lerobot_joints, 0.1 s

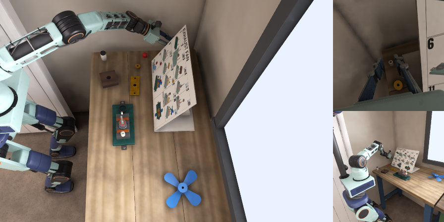R joints -25 74 25 54 76 -43 106, 794 374 76, 84 -4 -55, -5 -100 0, 36. Torso joints 356. Base. Camera 568 -545 1058, 12 46 -88, 99 -11 8
{"j1.pos": -25.1, "j2.pos": 74.4, "j3.pos": 24.8, "j4.pos": 54.2, "j5.pos": 75.5, "j6.pos": -43.1, "j7.pos": 105.5, "grip.pos": 26, "t1.pos": 355.7, "forward.pos": 0.0, "left.pos": 0.0, "turn_left.pos": 0.0}

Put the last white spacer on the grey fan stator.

{"j1.pos": -25.1, "j2.pos": 75.3, "j3.pos": 24.8, "j4.pos": 52.6, "j5.pos": 75.6, "j6.pos": -42.5, "j7.pos": 104.8, "grip.pos": 26, "t1.pos": 355.7, "forward.pos": 0.0, "left.pos": -0.2, "turn_left.pos": 0.0}
